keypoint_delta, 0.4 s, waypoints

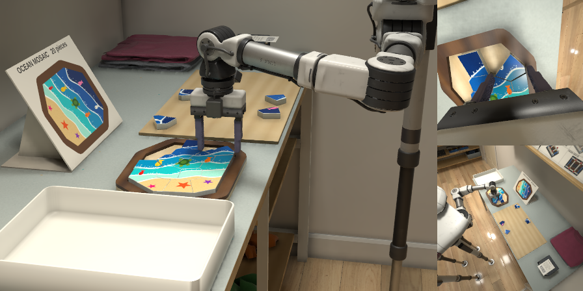R -8 581 1461, 1 100 -1, 97 -1 -22, 70. Base. Camera 626, -1 37 93, 100 2 0

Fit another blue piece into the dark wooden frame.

R485477525500499497501500505 B500500500
